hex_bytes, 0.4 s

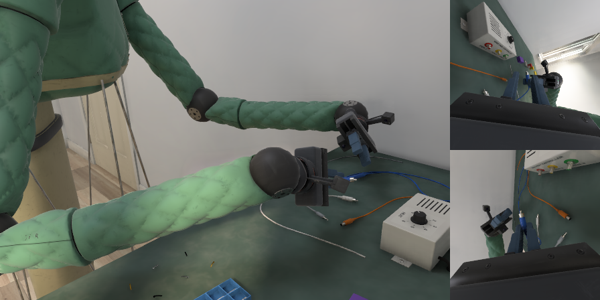R 215 357 684, 71 40 58, -7 86 -51, 9. L 289 335 756, -19 13 -97, -58 -81 0, 26. Camera 1252, -2 37 93, 100 6 0

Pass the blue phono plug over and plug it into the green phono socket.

8768C086544C836848FF08FE6C17559AF6149F8C40
